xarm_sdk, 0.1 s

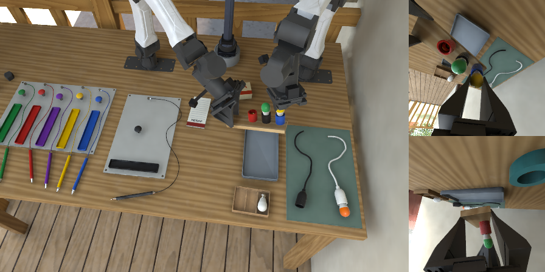R 346 48 76, 34 73 -60, -94 22 -26, 53. L 343 181 159, 30 15 -94, -33 94 4, 25. Camera 913 58 897, -51 -9 -85, -13 99 -3
right.set_servo_cartesian([346.0, 47.8, 75.8, -156.9, 49.3, -85.5])
right.set_gripper_position(601)
left.set_servo_cartesian([343.1, 181.0, 158.9, 177.4, 19.7, -161.5])
left.set_gripper_position(286)

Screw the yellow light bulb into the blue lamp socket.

right.set_servo_cartesian([346.0, 47.8, 75.9, -156.9, 49.3, -85.5])
right.set_gripper_position(488)
left.set_servo_cartesian([343.1, 182.0, 158.3, 169.3, 16.4, -188.0])
left.set_gripper_position(265)
